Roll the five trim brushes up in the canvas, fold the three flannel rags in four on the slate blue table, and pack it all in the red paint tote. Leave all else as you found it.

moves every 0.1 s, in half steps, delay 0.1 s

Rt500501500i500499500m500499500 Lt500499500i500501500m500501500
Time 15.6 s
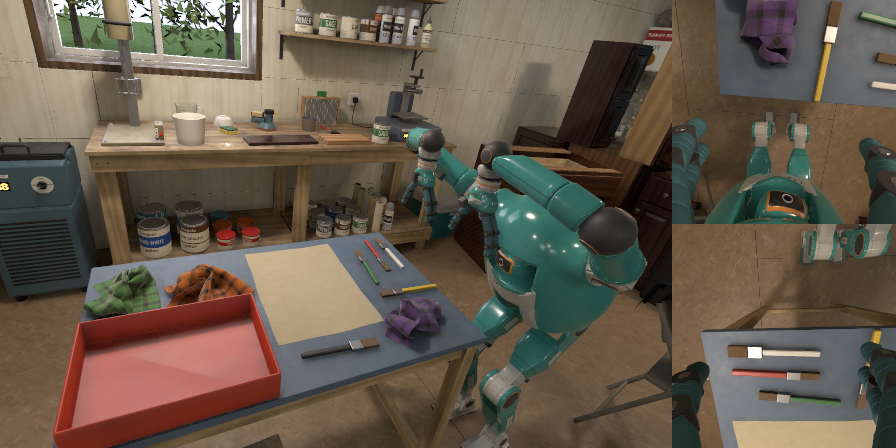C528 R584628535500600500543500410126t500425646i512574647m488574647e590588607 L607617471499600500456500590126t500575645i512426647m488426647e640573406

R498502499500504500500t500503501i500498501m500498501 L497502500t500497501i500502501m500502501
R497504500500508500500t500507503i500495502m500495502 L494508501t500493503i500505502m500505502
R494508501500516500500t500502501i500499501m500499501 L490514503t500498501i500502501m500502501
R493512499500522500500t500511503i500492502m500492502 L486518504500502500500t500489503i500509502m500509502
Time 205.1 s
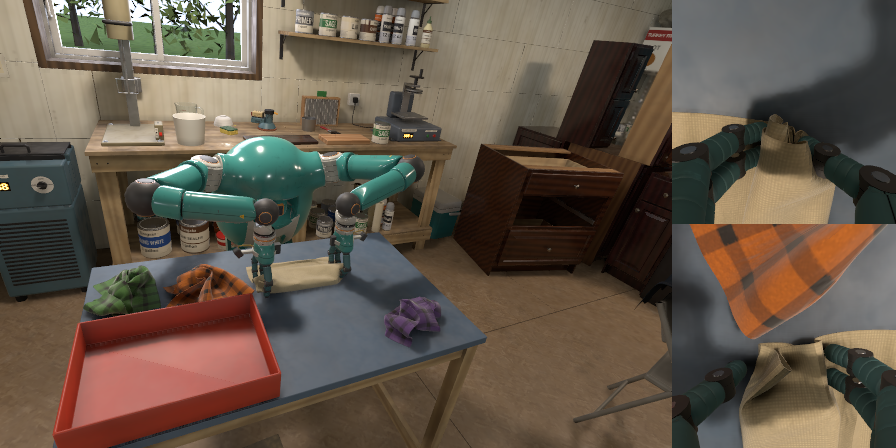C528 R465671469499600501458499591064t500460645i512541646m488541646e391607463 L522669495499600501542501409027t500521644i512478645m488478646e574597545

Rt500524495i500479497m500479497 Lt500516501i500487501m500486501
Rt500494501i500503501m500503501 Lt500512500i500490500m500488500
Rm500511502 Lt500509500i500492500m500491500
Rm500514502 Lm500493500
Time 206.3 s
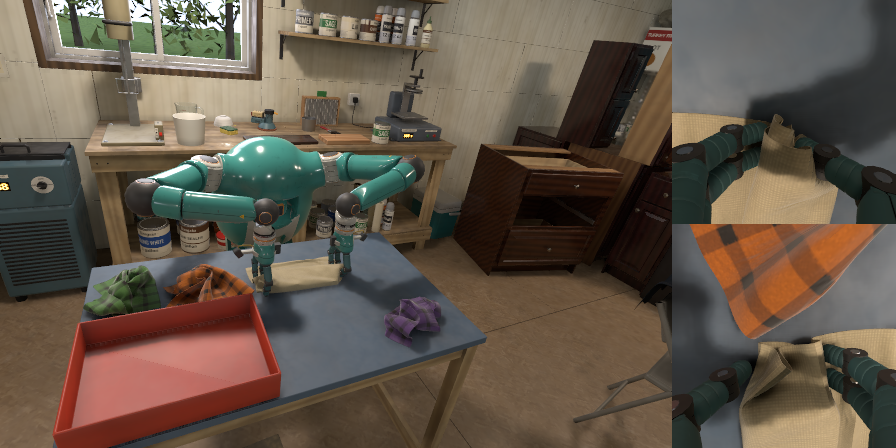C528 R465671469499600501458499591058t500463645i512538646m488540646e392607463 L522670495500600501542501409018t500516640i512481643m488480644e574597545

Rt500503500m500498500 Lt500503502i500500501m500501501
Rt500509499i500494500m500495500 Lt500503502i500500501
Rt500515497i500489498m500490499 Lt500503502i500499501m500500501
Rt500521495i500483497m500484498 Lt500505502i500496501m500497501
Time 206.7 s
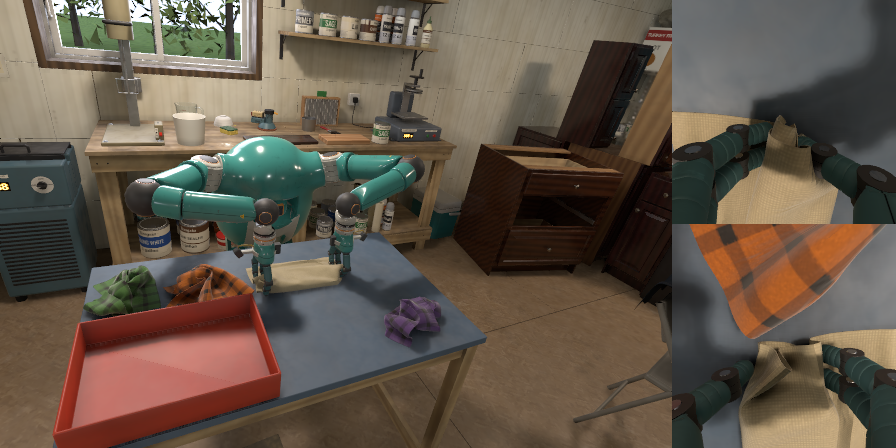C528 R465671469499600501458499591048t500469645i512533646m488535646e391607463 L522669495500600501542501409018t500517643i512483645m488482645e574597545

Rt500496501i500500501m500498500 Lt500511502i500490502m500491502
Rt500489503m500503502 Lt500514502i500487501m500487501
Rm500506502 Lt500513502i500489501m500488501
Rt500493501i500506500m500505501 Lt500511501i500492500m500491500
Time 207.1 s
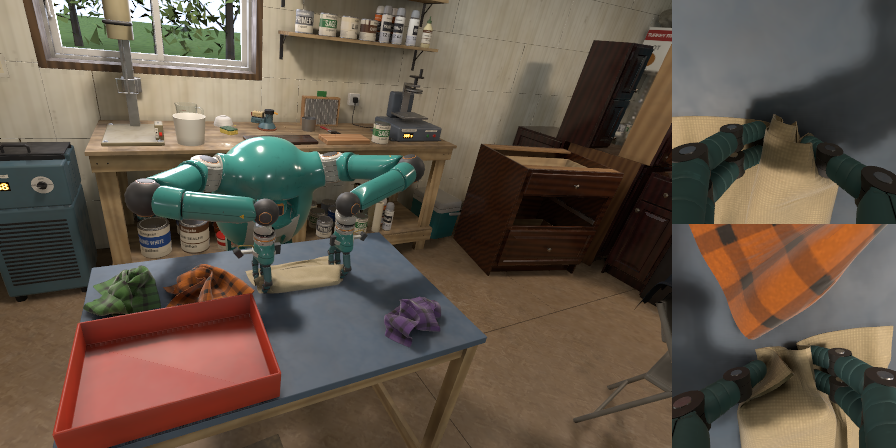C528 R465671469499600501458499591040t500471645i512528646m488529646e391607463 L522669495500600500542501409037t500527645i512473646m488473646e574596545

Rt500495501i500504500m500504501 Lt500509501i500497500m500496500
Ri500503500m500504500 Lm500499500
Rt500501500i500498500m500499500 Lt500500501i500503500m500504500
Rt500508498i500494499m500494499 Lt500491499i500506499m500507499
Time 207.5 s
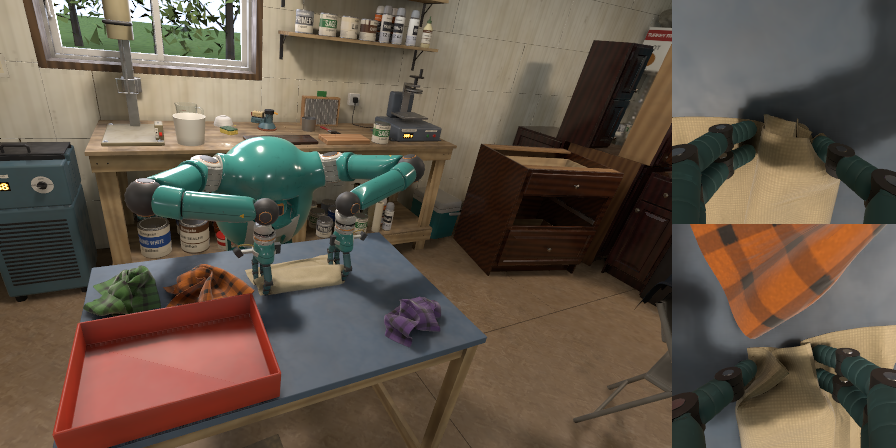C528 R465670469499600501458499591047t500467646i512532646m488531647e391607463 L522669495500600500542500409049t500534645i512468646m488467647e574596545

Rt500517495i500487497m500486497 Lt500481495i500513497m500513497
Rt500523493i500482496m500481496 Lt500475492i500518495m500517495
Rt500519494i500485496m500484496 Lt500481494i500515497m500515497
Rt500509498i500491499m500490498 Lt500492499i500508499m500509499
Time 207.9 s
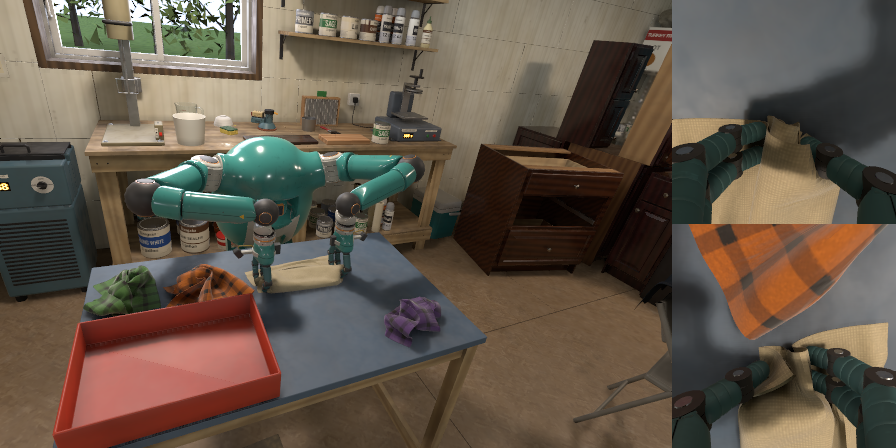C528 R465671469499600501458499591020t500483641i512521644m488520644e391607463 L522670495500600501542501409020t500517641i512480644m488479644e574597545

Rt500501501m500496500 Lt500499502i500502501m500503501
Rt500495503i500502502m500501501 Lt500504503i500497502m500500501
Rt500490505i500507503m500506503 Lt500509504i500493503m500495502
Rt500486505i500510503m500510503 Lt500513504i500490503m500492502
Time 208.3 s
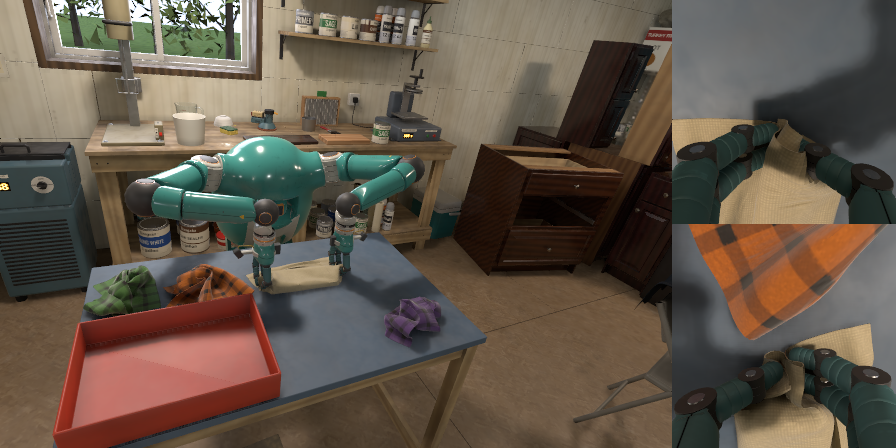C528 R465671469499600501458499591006t500490640i512513643m488513643e391607463 L522670495500600501542501409008t500511641i512487643m488485644e574597545

Rt500487504 Lt500512503
Rt500488503i500505501 Lt500511503m500495501
Rt500495502i500501501m500501501 Lt500504502i500499501m500499501
Rt500504500i500496500m500496500 Lt500496499i500504499m500504499
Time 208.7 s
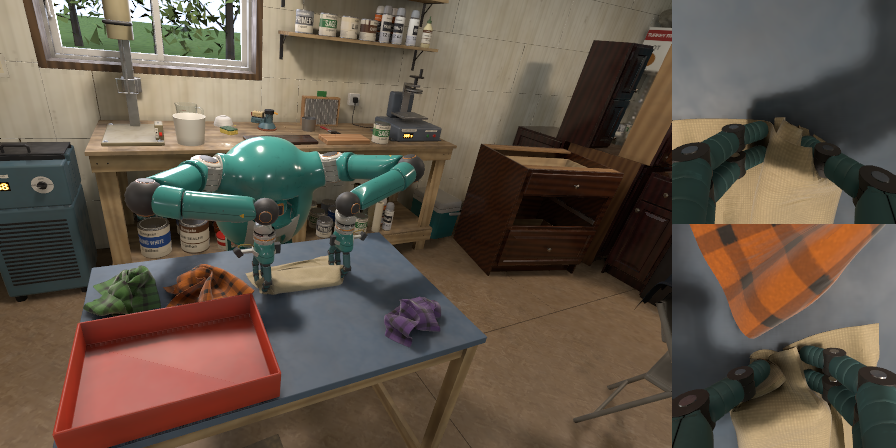C528 R465670469500600500458499591026t500478644i512522646m488522646e391607463 L522669495500600500542501409027t500522644i512478646m488478646e574596545

Rt500512497i500490498m500490498 Lt500488496i500510497m500510497
Rt500518493i500486495m500486495 Lt500483494i500514496m500514496
Rt500513496i500490497m500490497 Lt500488496i500509497m500510497
Rt500504500i500496499m500496499 Lt500496500i500504500m500504500
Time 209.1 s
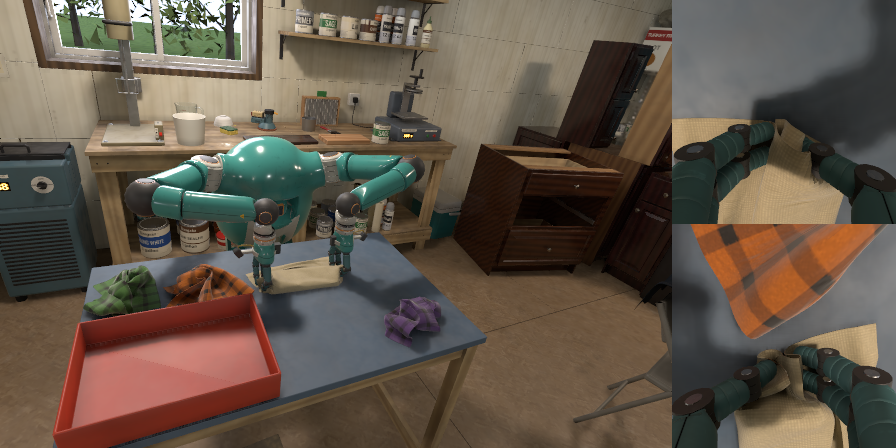C528 R465671469499600500458499591008t500488642i512514644m488514645e391607463 L522670495500600501542501409010t500512642i512486644m488485644e574597545

Rt500498502i500501501m500499501 Lt500501502i500500501
Rt500496502i500502501m500501501 Lt500504502i500498501m500499501
Rt500492504i500506503m500505502 Lt500508504i500495503m500495502
Rt500496503i500503502m500502501 Lt500503502i500498501m500498501
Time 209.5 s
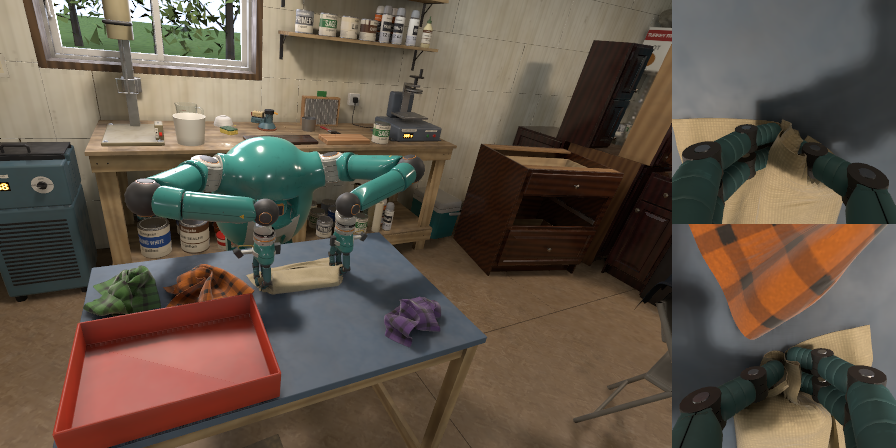C528 R465671469499600501458499591003t500491642i512511644m488512645e391607463 L522670495500600501542501409004t500509642i512489644m488488644e574597545

Rt500501501i500499500m500499500 Lt500498500i500502500m500502500
Rt500503499i500496499m500496499 Lt500494498i500504499m500505499
Rt500504499i500494499m500495499 Lt500493497i500506498m500507498
Rt500510496i500491497m500490497 Lt500487494i500510496m500511496
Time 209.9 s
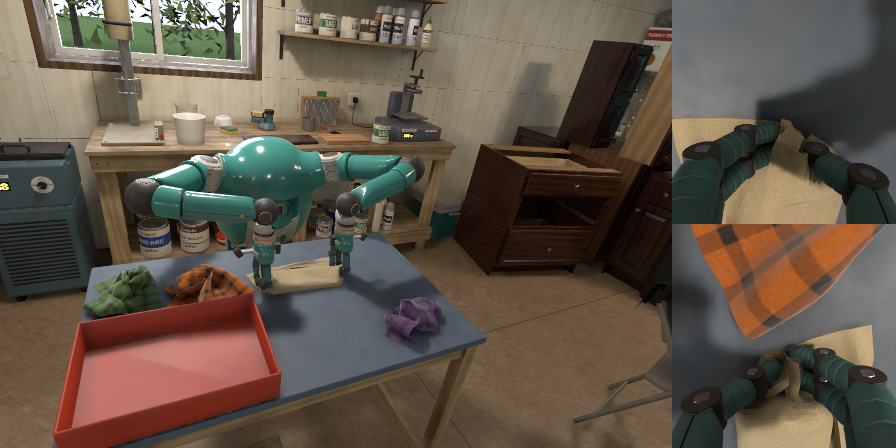C528 R465671469499600501458499591005t500490643i512512645m488513645e391607463 L522670495500600501542501409005t500510643i512489645m488488645e574597545

Rt500515493i500488495m500487495 Lt500486493i500512495m500513495
Rt500516492i500487494m500486494 Lt500486494i500511496m500513495
Rm500486494 Lt500487494i500511496
Rt500515492m500485494 Lt500486493i500512495m500513494
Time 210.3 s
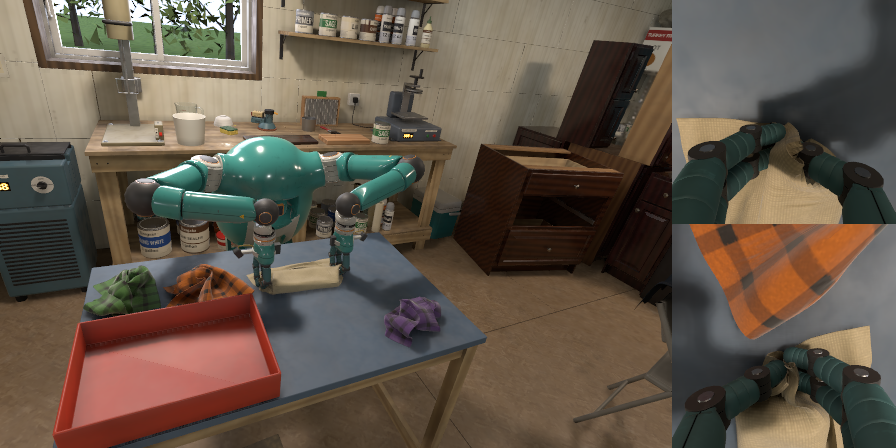C528 R465671469499600501458499591000t500494642i512507644m488510645e391607463 L522670495499600501542501409000t500505641i512493644m488491644e574597545

Ri500489495 Lm500514494
Lt500486492
hold
Li500513494
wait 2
R500500500 L500498500t500485492
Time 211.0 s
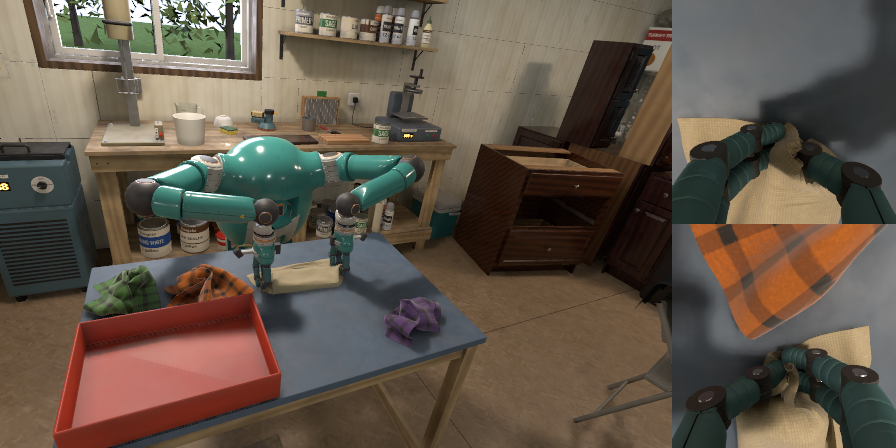C528 R465671469499600501458499591000t500494642i512506644m488510645e391607463 L522670495499600501542501409000t500505642i512493644m488491645e574597545

R500496500 L500494500
R500492500 L500490500
R500488500t500515492 L498488499
R500486500 L498488499m500514494
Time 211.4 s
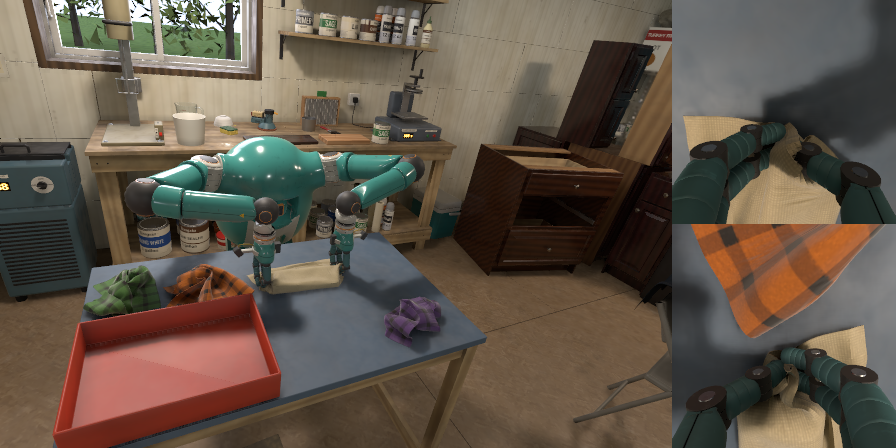C528 R465670469499600501458499591000t500494642i512506644m488510645e391607463 L522668495500600501542501409000t500505642i512493644m488492645e574596545

R500486500 L500486500
R503486500i500489495 L500486500
R502486501m500485493 L500486500
R502486501t500516491 L500486500
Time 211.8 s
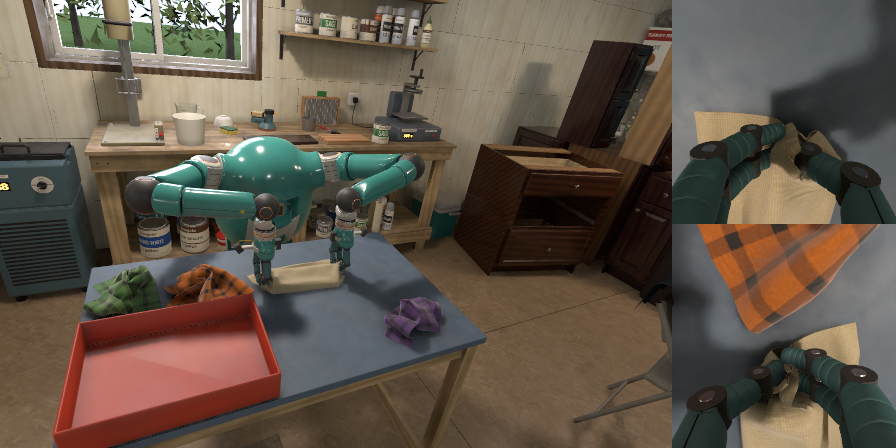C528 R465666469499600501458499591000t500494642i512505644m488510645e392605463 L521665495499600501542501409000t500505642i512493644m488492645e573595546

R500484500 L498486499
R500484500 L498486499
R500486500 L500486500
R500490500 L500488500
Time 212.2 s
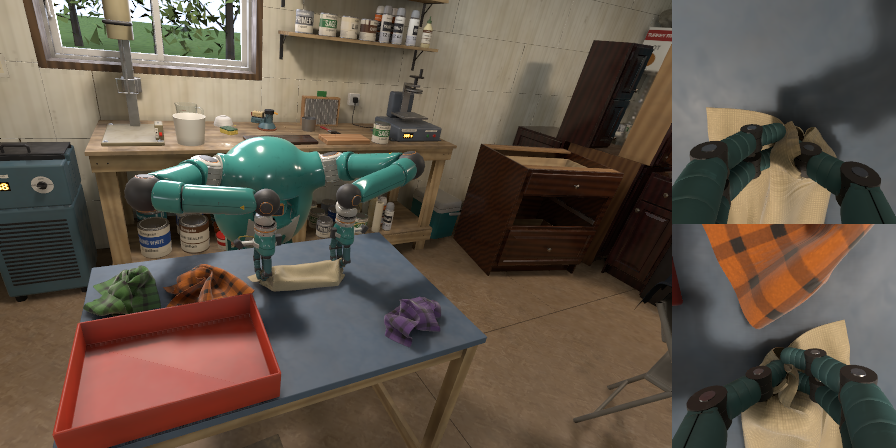C528 R465664469499600501458499591000t500495642i512505644m488510645e392604463 L521662495500600501542501409000t500505642i512493644m488492645e573594546

R500492500 L500492500
hold
hold
hold
R500498500 L500496500
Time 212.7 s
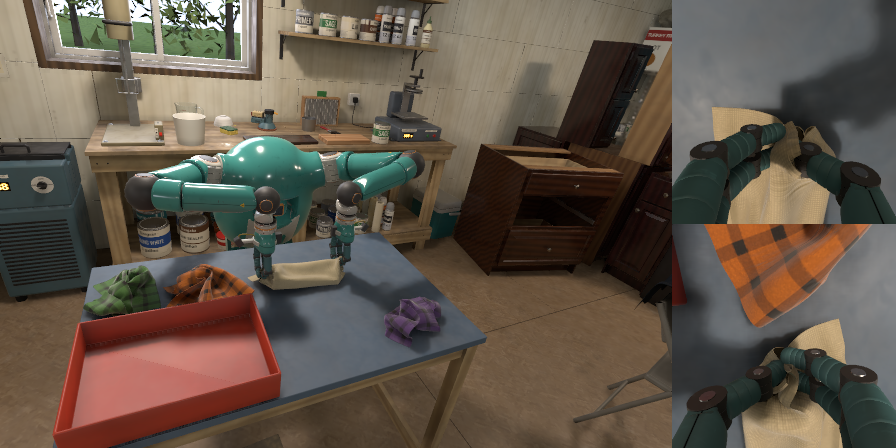C528 R465662469499600501458499591000t500495642i512505644m488510645e392604463 L521661495499600501542501409000t500505642i512493644m488492645e573593546

R500496500 L500492500
R500492500 L500488500
R500490500 L500486500
R500490500 L500484500
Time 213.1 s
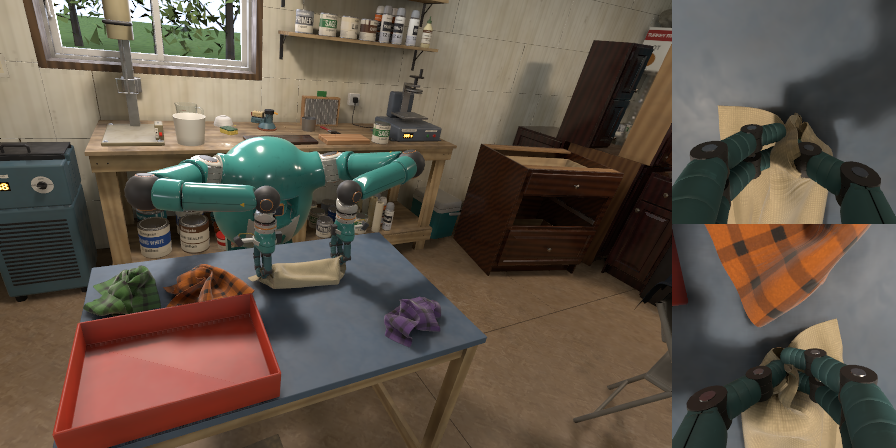C528 R465661469499600501458499591000t500495642i512505644m488510645e392603463 L521660495500600501542501409000t500505642i512493644m488492645e573593547

R500490500 L500484500
R500490500 L500484500
R500490500 L500484500
R500490500 L500484500
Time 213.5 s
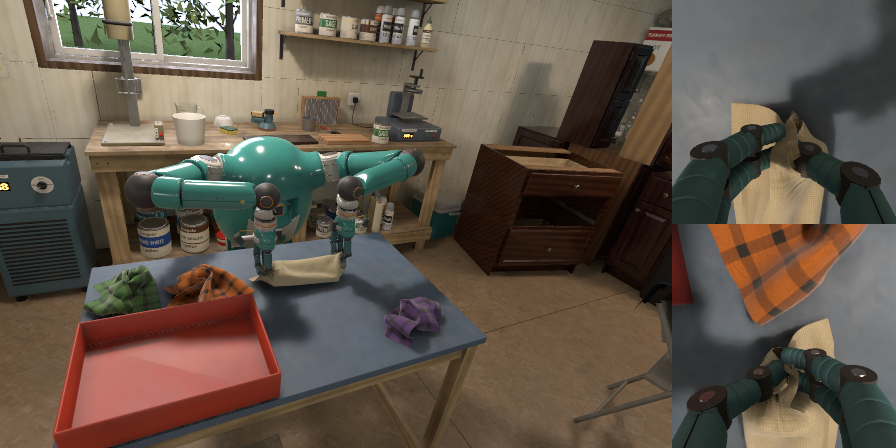C528 R465659469499600501458499591000t500495642i512505644m488510645e392602464 L521656495499600501542501409000t500505642i512493644m488492645e573591547

R500490500 L500484500
R500490500 L500484500
R499490502 L500484500
R499492502 L500488500
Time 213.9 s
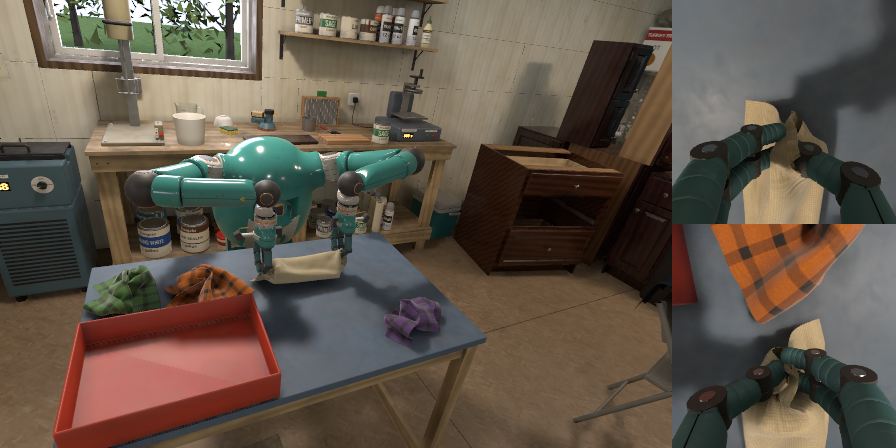C528 R465657469499600501458499591000t500495642i512505644m488510645e392602464 L521653495499600501542501409000t500505642i512493644m488492645e573590547

R500494500 L500492500
L500494500
hold
hold
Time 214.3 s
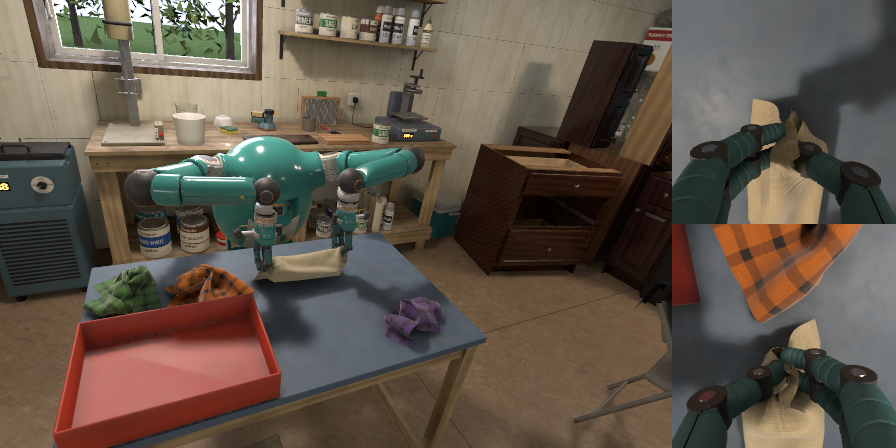C528 R465656469499600501458499591000t500495642i512505644m488510645e392601464 L521651495500600501542501409000t500505642i512493644m488492645e573589548

hold
hold
hold
hold
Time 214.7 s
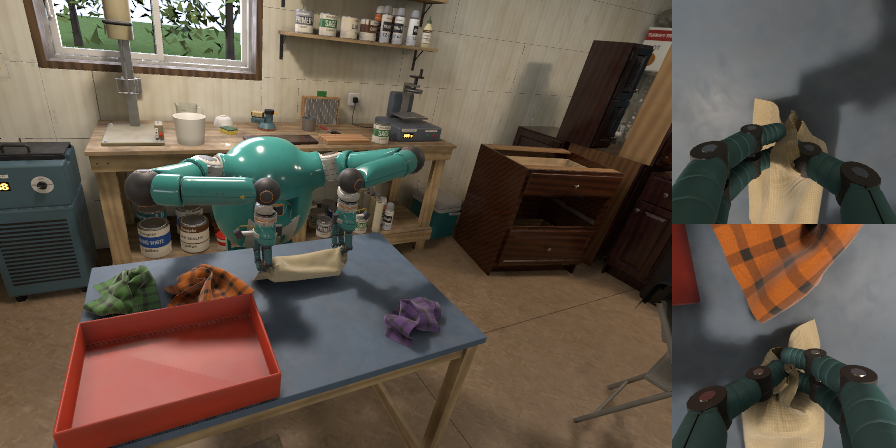C528 R465656469499600501458499591000t500495642i512505644m488510645e392601464 L521651495500600501542501409000t500505642i512493644m488492645e573589548

hold
hold
hold
hold
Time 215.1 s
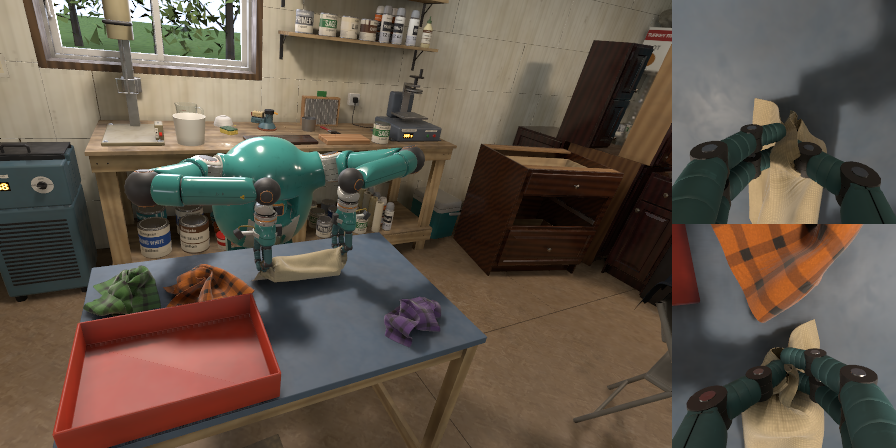C528 R465656469499600501458499591000t500495642i512505644m488510645e392601464 L521651495500600501542501409000t500505642i512493644m488492645e573589548

R500498500
hold
hold
hold
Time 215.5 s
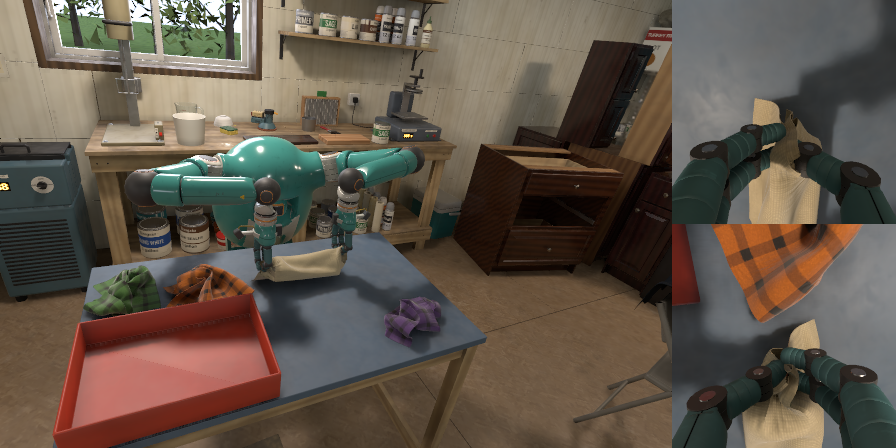C528 R465656469499600501458499591000t500495642i512505644m488510645e392601464 L521651495500600501542501409000t500505642i512493644m488492645e573589548

R502492497 L502492497
R502484494498500499500 L503484492498500499500
R505474491497500498500 L506474489497500498500
R507468485497500498500 L506468487496500499500
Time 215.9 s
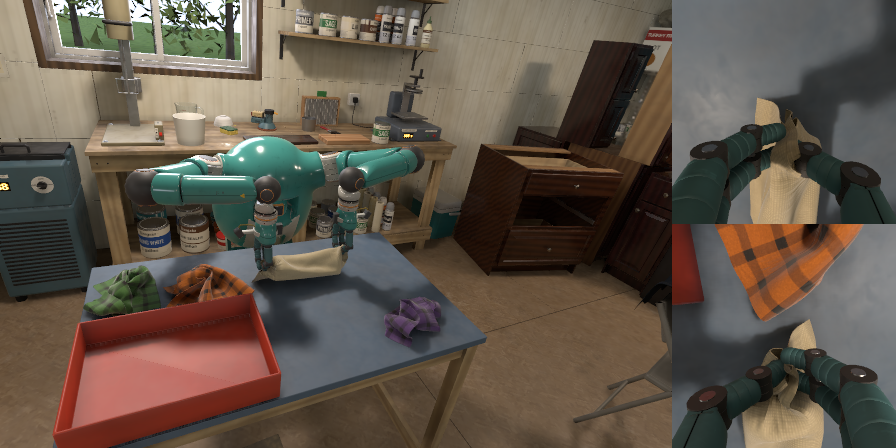C528 R466654469500600500458500591000t500495642i512505644m488510645e392600464 L522649494500600500542500409000t500505642i512493644m488492645e572589548

R508466481497500498500 L508466481496500499500
R510470477497500498500 L510470477e491484498
R511478473496500499500 L511478473497500498500
R514486470494500498500e512488501 L515486468495500496500
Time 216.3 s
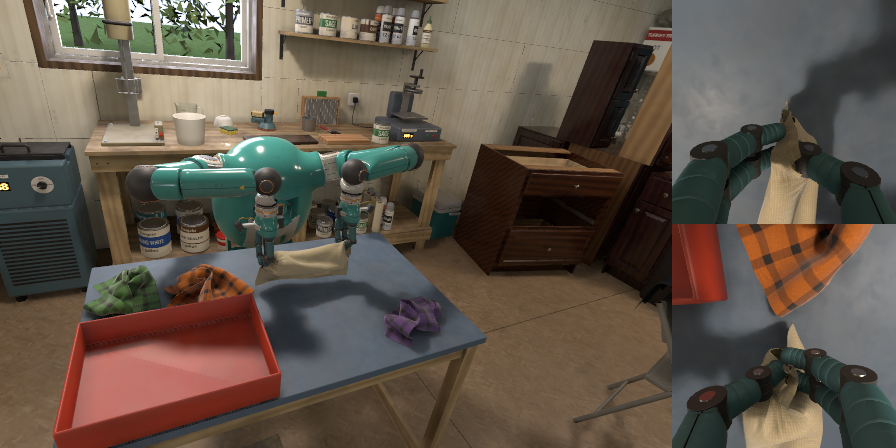C528 R468648464501600498458503591000t500495642i512505644m488510645e393598464 L523643490501600498542498409000t500505642i512493644m488492645e571586547

R514492466494500498500 L516494464494500498500
R516496464494500498500 L516498464494500498500
R516498464 L514498466494500498500
R516498464497500498500 L516498464
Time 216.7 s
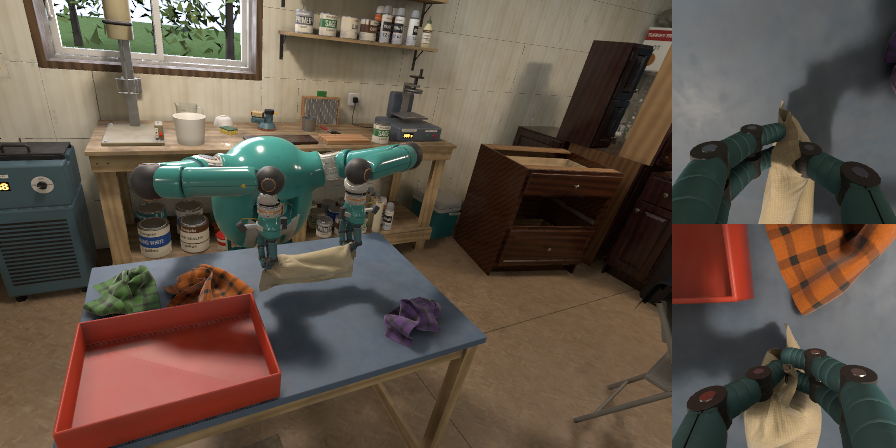C528 R471646457503600494458507591000t500495642i512505644m488510645e396597464 L527641483502600494542494409000t500505642i512493644m488492645e569586545

R516498464495502496500 L516498464497500498500
R514498466494500498500 L514500466497500498500
R514498466496500499500 L514498466494500498500
R516496464497500498500 L516498464
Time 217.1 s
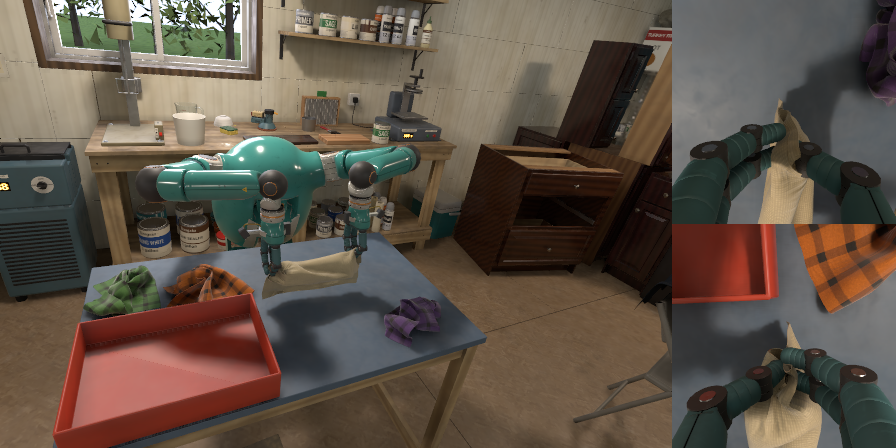C528 R474645449504600491458510590000t500495642i512505644m488510645e399598464 L530640475504600492542491410000t500505642i512493644m488492645e567587542

R516498464495500496500 L516498464496500499500
R516498464494500498500 L514498466497500498500
R514498466496500499500e520496501 L514498466495500496500
R514496466496500499500e516494502 L514500466494500498500
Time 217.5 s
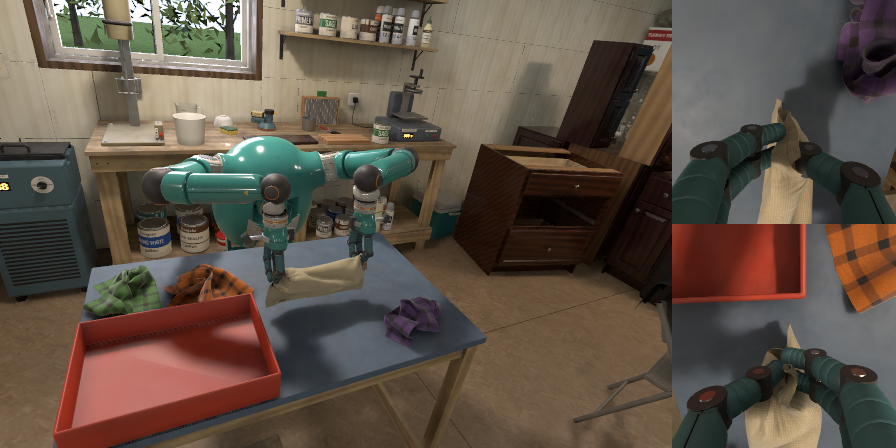C528 R478645441505599488459513590000t500495642i512505644m488510645e404598464 L534640466506599489541487410000t500505642i512493644m488492645e564588538

R516496464 L516498464
R516498464497500498500 L516498464496500499500
R514498466495500496500 L516498464
R514498466494500498500 L514498466497500498500
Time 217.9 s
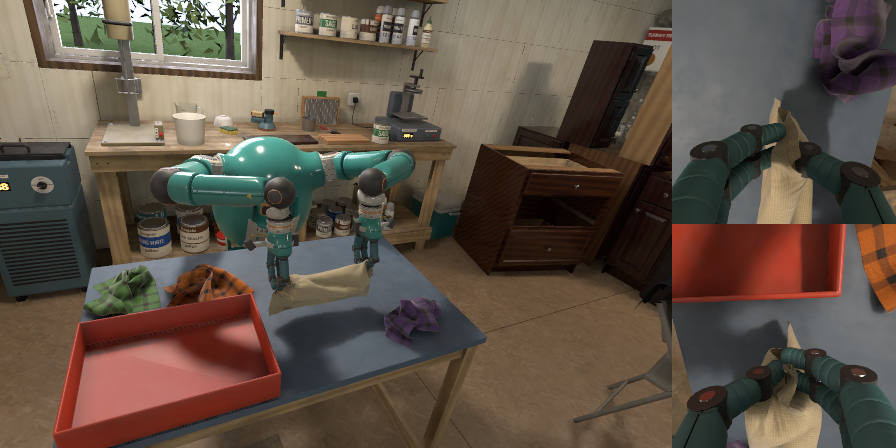C528 R481644434506599486459515590000t500495642i512505644m488510645e408598464 L537639459506599486541484410000t500505642i512493644m488492645e562589535

R516498464496500499500 L514498466495500496500
R516498464497500498500 L516500464494500498500
R516498464495500496500 L517500465496500499500
R516498464494500498500 L514498466496500499500
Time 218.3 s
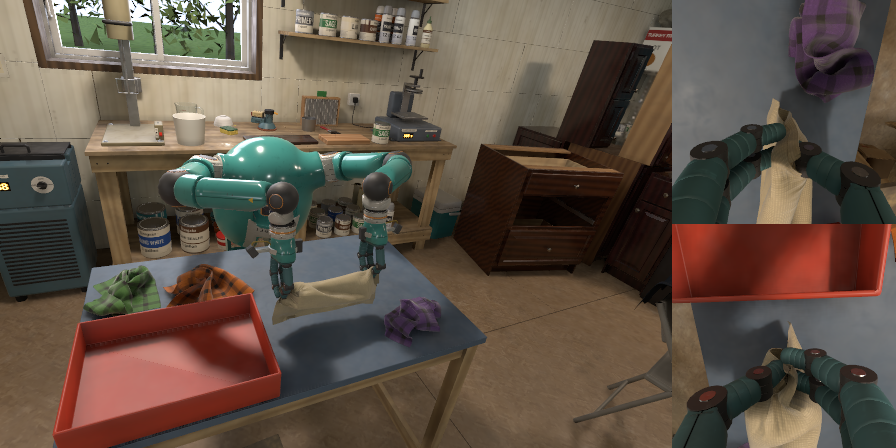C528 R485644425508598483459519589000t500495642i512505644m488510645e414599464 L541639450508598483541481411000t500505642i512493644m488492645e558591530

R514498466496500499500 L514498466497500498500
R514496466496500499500 L514498466497500498500
R514496466494500498500 L516500464494500498500
R516498467 L514500466
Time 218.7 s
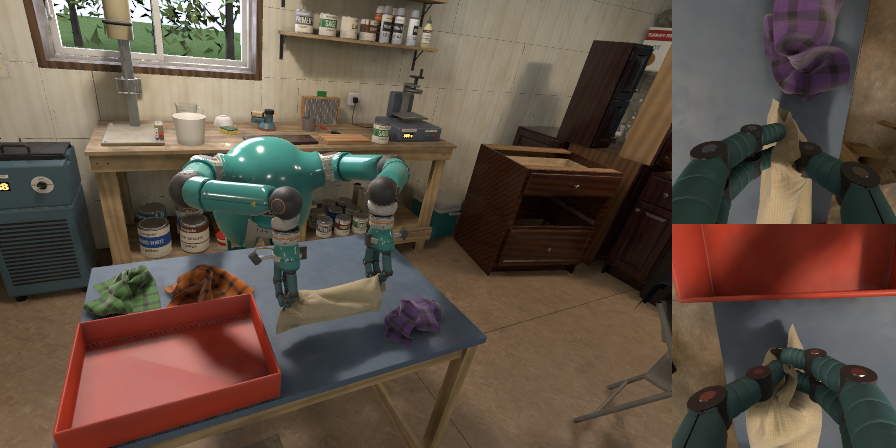C528 R488644418509598480459522589000t500495642i512505644m488510645e419600465 L544639444509598481541479411000t500505642i512493644m488492645e554593527

R512498472497500498500 L511498473497500498500
R509498479 L508498481
L505498491
R501498498
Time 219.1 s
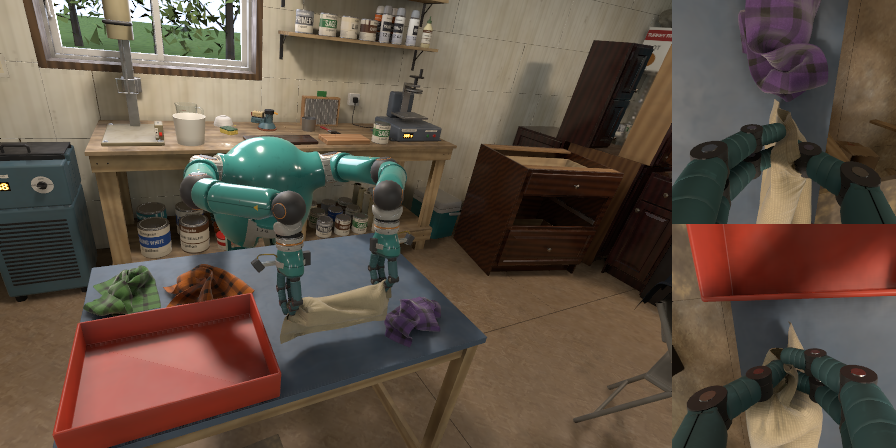C528 R491644412510597478459524588000t500495642i512505644m488510645e425600466 L547638437510597478540476412000t500505642i512493644m488492645e549594523

hold
hold
hold
hold
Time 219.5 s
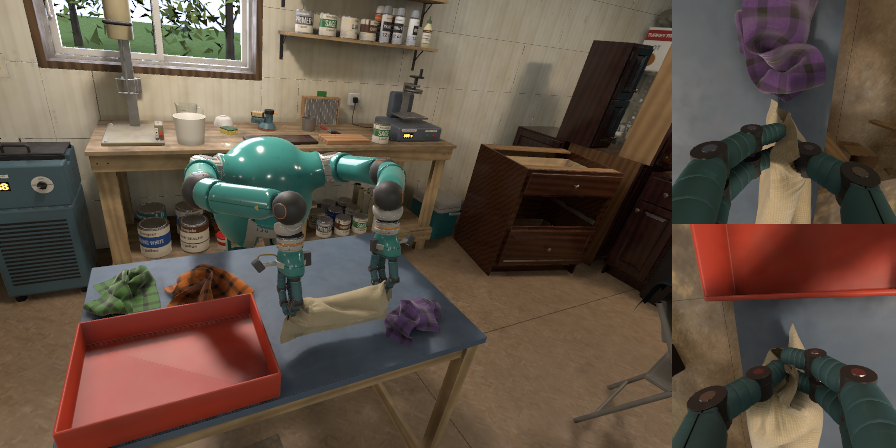C528 R491643411510597478459524588000t500495642i512505644m488510645e425600466 L547638437510597478540476412000t500505642i512493644m488492645e548594523

R499506502 L500506500
R499512504502500501500 L498512503502500501500
R498520506503500502500 L497520508503500502500
R495524509506500502500e497506498 L496522512505500504500
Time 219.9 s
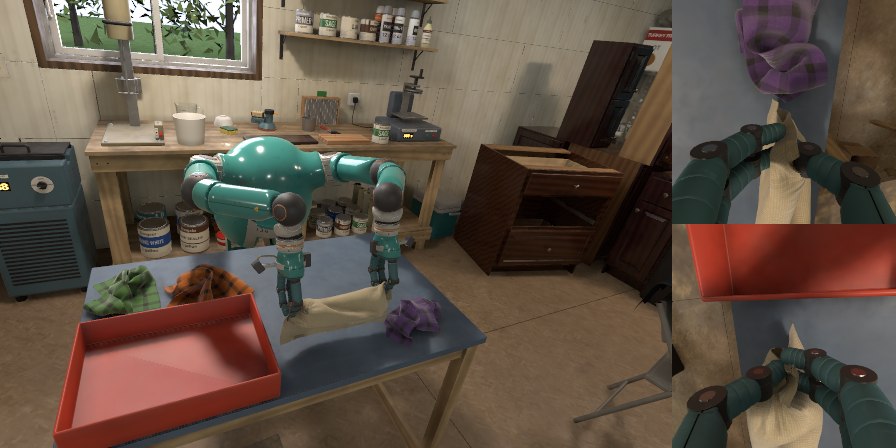C528 R491645412510597478459524588000t500495642i512505644m488510645e425601466 L547640437510597479540476412000t500505642i512493644m488492645e549595523

R493522515508500503500e497502498 L492522517509500505500
R489518520509500505500 L489518520512500504500
R488516521512500504500 L488516521512500504500
R488514521512502504500 L490514523509500505500
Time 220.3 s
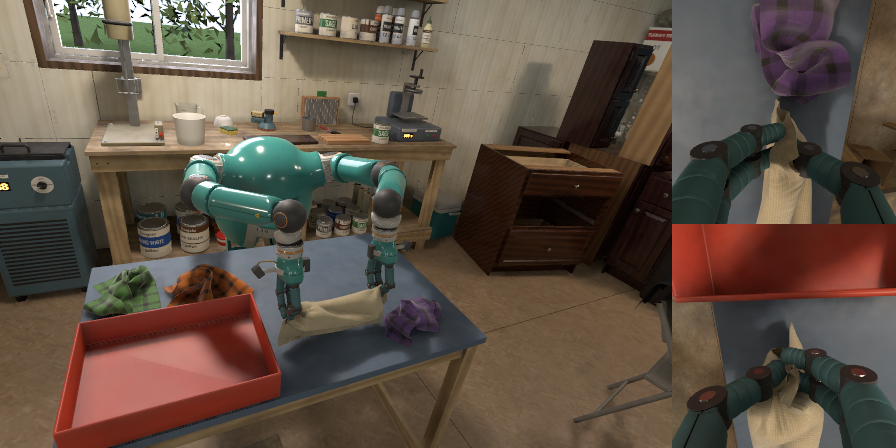C528 R490649415507598483458518589000t500495642i512505644m488510645e424602466 L545645441507599485541483410000t500505642i512493644m488492645e550597523

R491514521510500503500 L489516524509500505500
R490514523509500505500 L489516524511500506500
R490516523509500505500 L490516523512500504500
R490516523512500504500 L490516523512500504500
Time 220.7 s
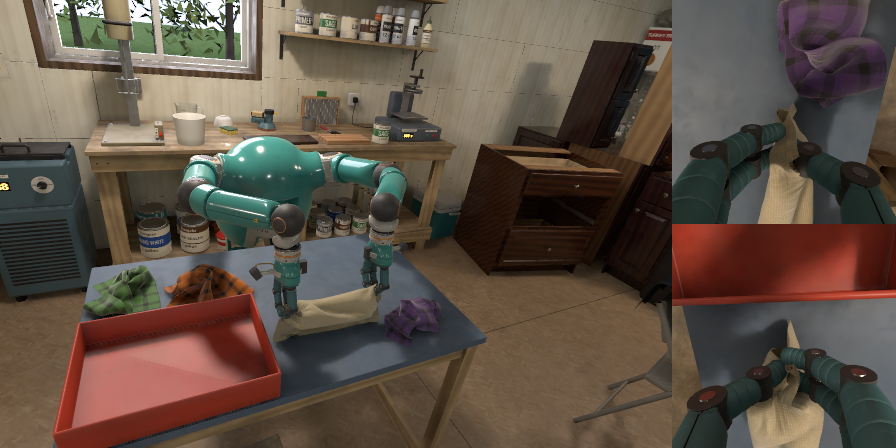C528 R487653420504600491458510590000t500495642i512505644m488510645e423604465 L543648446503600492542491409000t500505642i512493644m488492645e552598523

R491516521512500504500 L490518523512500507500
R491516521512500504500 L490516523512500507500
R491516521513500506500 L491516521513500506500
R489516520512500507500 L491518521513500506500
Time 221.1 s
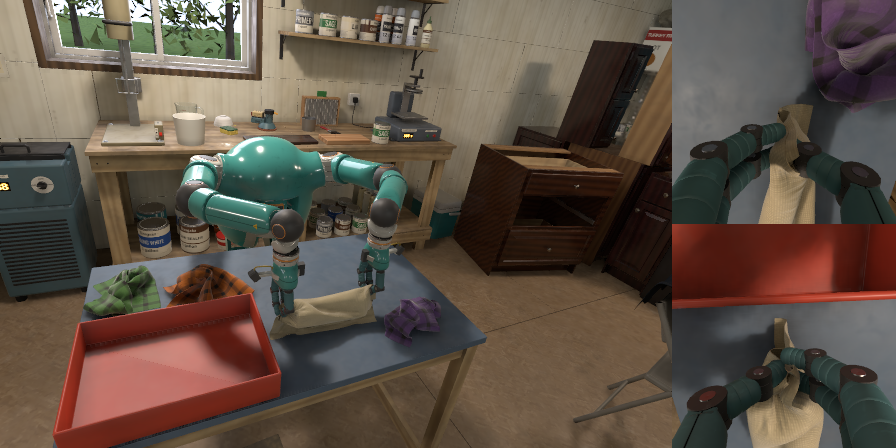C528 R485656425501600500458501591000t500495642i512505644m488510645e422606464 L540652451499600501542501409000t500505642i512493644m488492645e552600523

R491518518512500507500 L492520519512500504500
R492518517512500504500 L493518515509500505500e498504499
R494516513508500503500 L495518509
R494516508503500502500 L496516505502500501500
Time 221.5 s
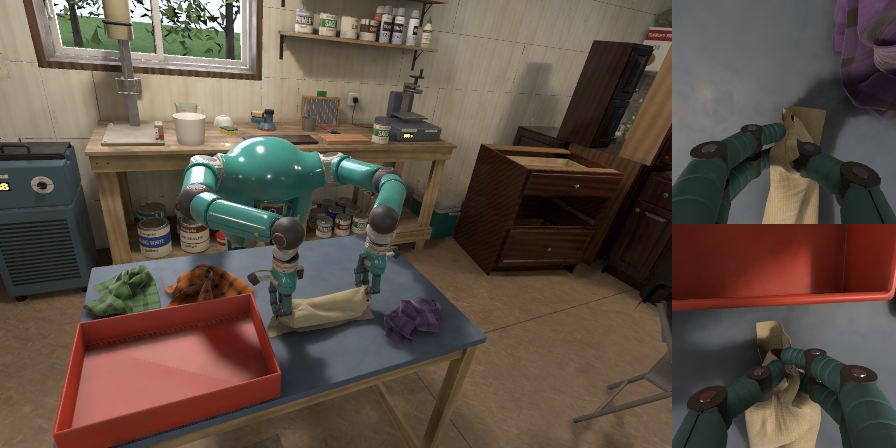C528 R483660429496600509458490590000t500495642i512505644m488510645e423608464 L539656455495599510542511410000t500505642i512494644m488492645e552602523

R496516505502500501500 L498516506503500500500
R498518503503500500500 L499518504
R500518503503500500500 L499518502502500501500
R500516503502500501500 L499518502503500502500i500513494
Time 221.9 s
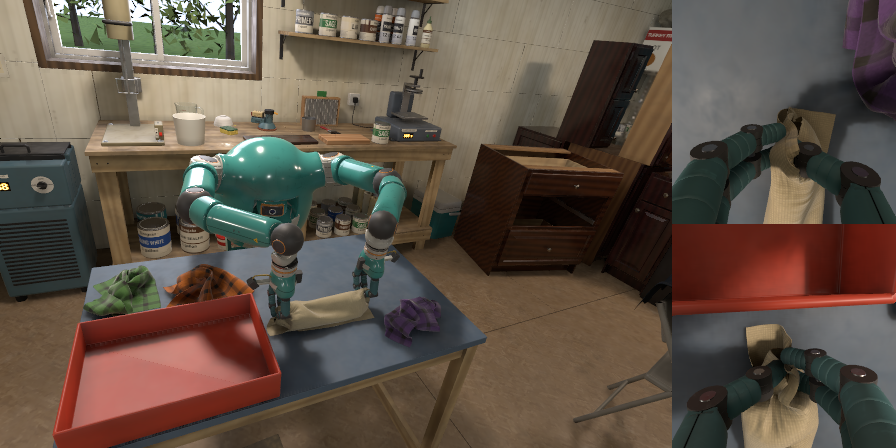C528 R482664430495599511459488590000t500495642i512505644m488510645e422611464 L538660456495599511541512410000t500505642i512493644m488492645e552603523

R499512502502500501500e499498502 L499514502
R499508502 L499510502
Lt500485492
R500502500
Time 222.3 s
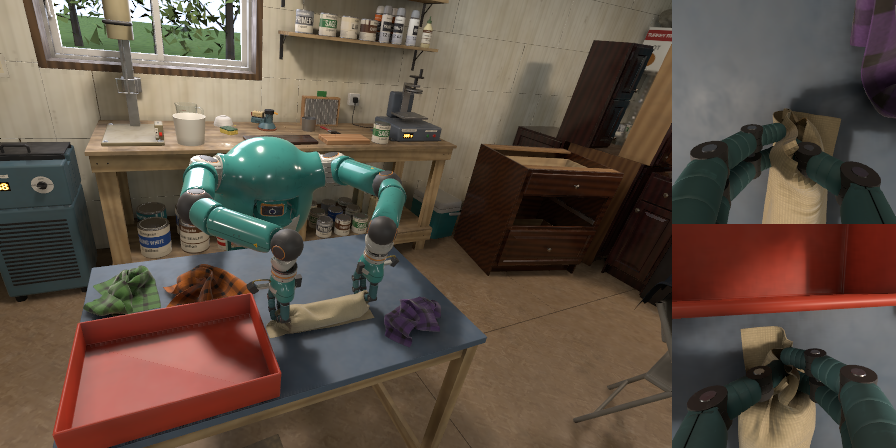C528 R482667431494599512459487590000t500495642i512505644m488510645e422611464 L538663456494599513541514410000t500505642i512494644m488492645e552605522

L500500500
Lm500514493
hold
Li500514494
hold
Rt500514493i500491496m500486494
Rt500512494i500492497m500487495
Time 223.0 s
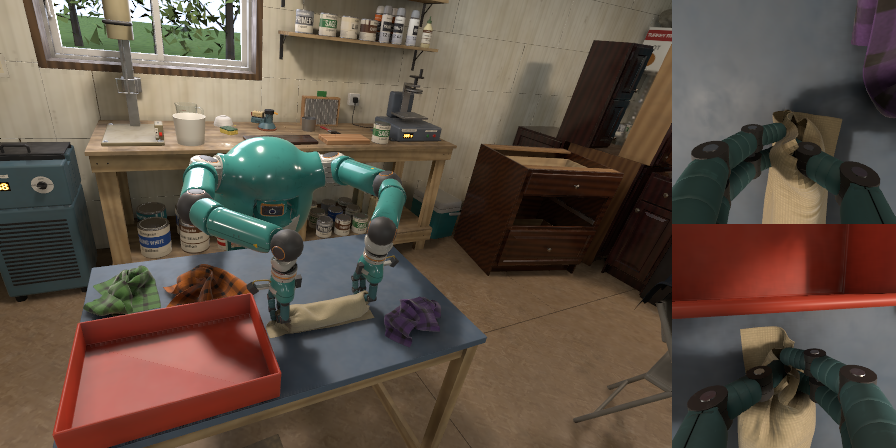C528 R482667431494599512459486590000t500495643i512505644m488510645e422611464 L538663457494599512541514410000t500505642i512494645m488492645e553605522

Rt500511494m500488495 Li500513494m500514494
Rt500506497i500497499m500492497 Lt500492496i500508496m500509496
R500500500498500499500t500495501i500505501m500501500 L500500500498500499500t500504501i500498500m500499500
Rt500490503i500509503m500505501 Lt500510503i500492502m500494501
Rt500487503i500512503m500507501 Lt500513503i500489502m500491501
Rt500489502i500509502m500507501 L502500501t500511502
R500500500498500499500i500506500m500505500 L502498501498500499500t500507501i500494501m500494501
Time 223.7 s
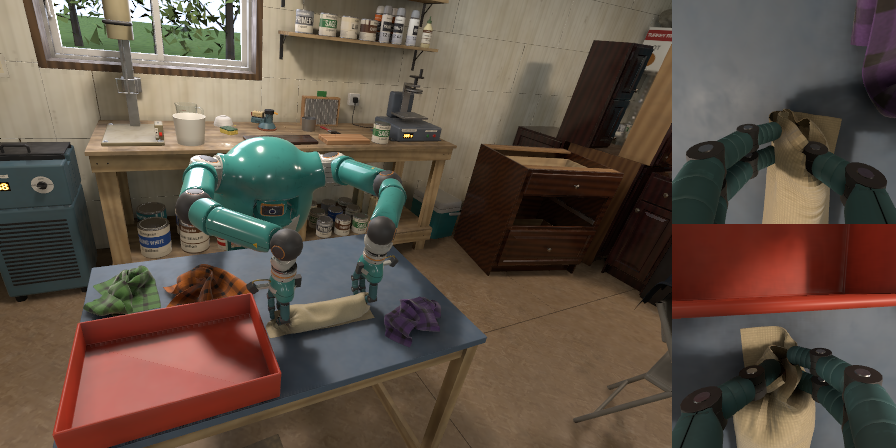C528 R482667431495599512458487590013t500484645i512514647m488515646e422611464 L538663457495599512541513410012t500515645i512486646m488486646e553605523

Rt500496500i500505500m500505500 Li500496500m500496500
R497500500497500500500t500496500i500505500m500505500 Lt500504500i500495500m500495500
Rt500496500i500505500m500505500
Rt500495500i500505500m500505500 L501500498497500500500t500505500i500495500m500495500
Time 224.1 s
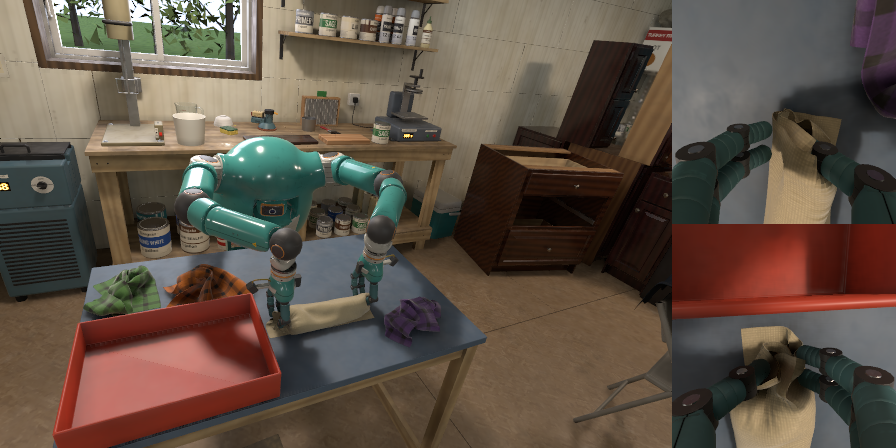C528 R482667431495599510458489590024t500479646i512520647m488520646e421611464 L538663457495599511542512410022t500520646i512481647m488481646e553605523

R500498500t500496500i500504500m500504500 Lt500503500
R500498500498500499500t500495500i500505500m500505500 L502500501t500505500i500496500m500495500
R500498500t500496500i500505500m500504500 Lt500503500i500497500
Rt500495500i500505500m500505500 L500498500498500499500t500505500i500495500m500495500
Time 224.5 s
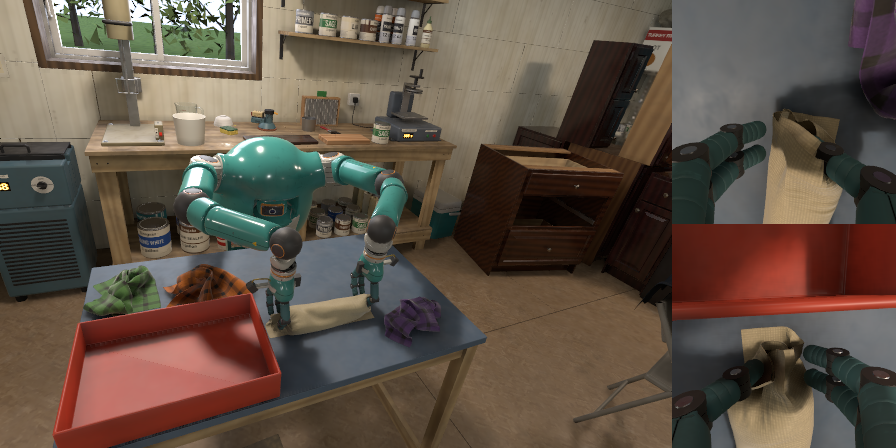C528 R482667431496599509458490590036t500472646i512526647m488526647e420611463 L538663457495599510542511410034t500526646i512476647m488475646e554604524

R500498500498500499500t500496500i500504500m500504500 Lt500503500
Rt500495500i500505500m500505500 Lt500505500i500495500m500495500
Rt500496500i500504500m500505500 Lt500503500m500497500
R498496499498500499500t500495500i500505500m500505500 L500500500498500499500t500505500i500495500m500495500
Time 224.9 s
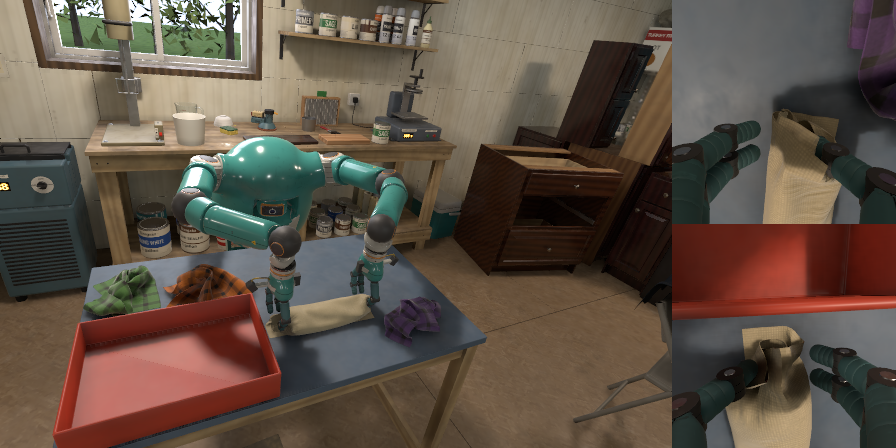C528 R481666431496600508458491590046t500468646i512531647m488531647e419611463 L538663457496599509542510410042t500530646i512471647m488471647e555604524

R498488499t500496500i500505500m500505500 L502498501m500497500
R499474502496500499500t500495500i500505500m500505500 Lt500505500i500495500m500495500
R499458502494500498500t500495500i500505500m500505500 L500498500498500499500
R497446500492500497500t500495500i500505500m500505500 L502492501t500505500i500495500m500495500
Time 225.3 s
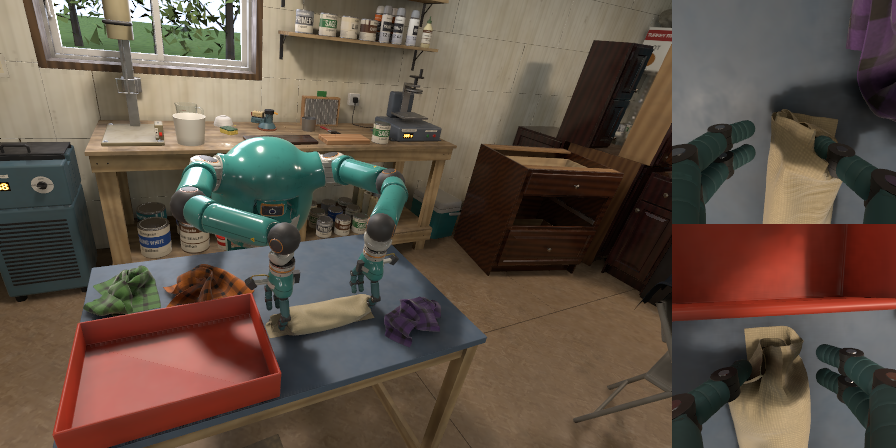C528 R481664431497600507458493591056t500463646i512536647m488536647e418609463 L538662457496600508542509410051t500535646i512466647m488467647e555604524

R496440502492500497500t500496500i500505500m500504500 L503476502496500499500t500503500
R491440511492500497500t500496500m500504500 L506462502494500498500t500505500i500495500m500495500
R476446530492500497500 L508456503492500497500
R461452546492500497500e433470501 L508456503492500497500t500505500i500495500m500495500
